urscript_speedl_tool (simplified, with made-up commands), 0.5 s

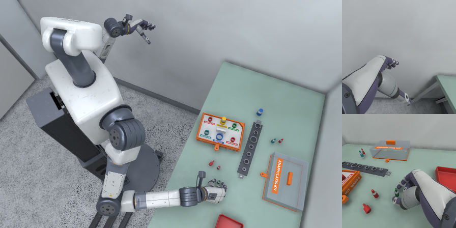R 199 1137 219, 26 77 58, 91 0 -41, 14, tips 15 27 125, 15 67 126, 6 44 74, -10 40 66, -21 39 60. L -131 939 976, 73 67 -13, -17 0 -99, 96, tips 15 12 123, 21 -106 124, 4 -106 125, -13 -107 122, -28 -104 102. Base. Camera 1171, -2 89 46, 100 2 0

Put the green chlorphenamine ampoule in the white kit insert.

right: speedl(in_tool([0.000, 0.000, 0.004, 0.00, 0.00, 0.00]), a=5)
right: rq_move(255)
right: set_thumb([0.001, 0.015, 0.000])
right: set_index([0.002, -0.017, 0.000])
right: set_middle([0.000, 0.000, 0.000])
right: set_ring([0.000, 0.000, 0.000])
right: set_little([0.000, 0.000, 0.000])
left: speedl(in_tool([0.000, 0.000, 0.000, 0.00, 0.00, 0.00]), a=5)
left: rq_move(0)
left: set_thumb([0.000, 0.000, 0.000])
left: set_index([0.000, 0.000, 0.000])
left: set_middle([0.000, 0.000, 0.000])
left: set_ring([0.000, 0.000, 0.000])
left: set_little([0.000, 0.000, 0.000])
set_base([0.000, 0.000, 0.000])
